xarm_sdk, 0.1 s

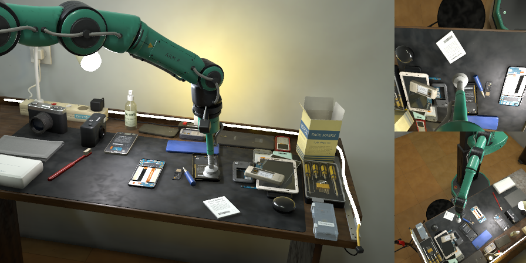R 461 -502 50, 9 -10 -99, -13 98 -12, 40. Camera -601 -606 646, 90 13 -41, 16 -99 5
arm.set_servo_cartesian([461.3, -502.2, 50.0, -173.3, 4.5, -171.8])
arm.set_gripper_position(850)

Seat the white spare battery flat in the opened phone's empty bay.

arm.set_servo_cartesian([410.3, -522.7, 48.8, -174.9, 1.8, -162.4])
